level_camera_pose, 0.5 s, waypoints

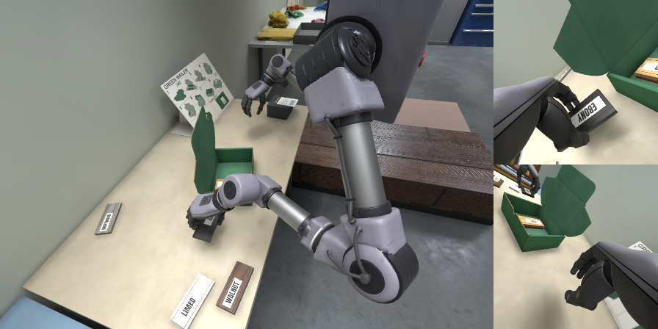R -11 582 956, -16 98 -8, -87 -17 -46, 31, tips 14 24 124, 23 70 125, 5 70 125, -13 71 121, -33 70 110. L -164 623 426, -11 99 0, 95 10 -29, 50, tips 15 -14 124, 23 -79 125, 5 -79 126, -13 -75 122, -33 -72 110. Base. Camera 714, -5 68 73, 100 7 0
R497645489484598492413483454031t500500500i500500500m500500500r500500500l500500500 L459656356489599500595510471050t500500500i500500500m500500500r500500500l500500500 B500500500

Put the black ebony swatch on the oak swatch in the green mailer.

Rm500499500r500499500l500499500 L472651390495599511566512426036t503474495i499515498m500510498r500501500
